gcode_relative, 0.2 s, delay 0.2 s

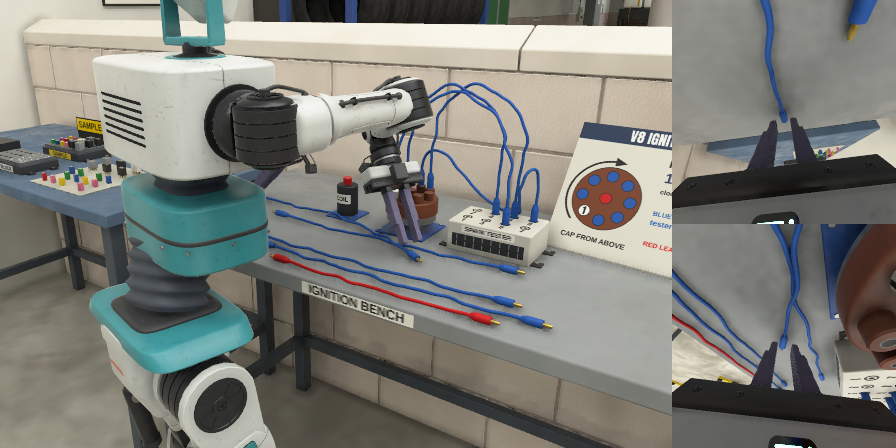R 486 -116 45, -12 -55 -83, 97 -23 0, 25. L 464 451 43, -18 69 -70, -97 -26 0, 25. Base. Camera -406 -948 521, 60 73 -34, 77 -64 -1

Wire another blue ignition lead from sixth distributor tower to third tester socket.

T1 G91 G1 X-0.8 Y-3.9 Z-7.6
T2 G91 G1 X-1.4 Y5.3 Z-6.6 A0.1 B0.2 C0.1 S24.7
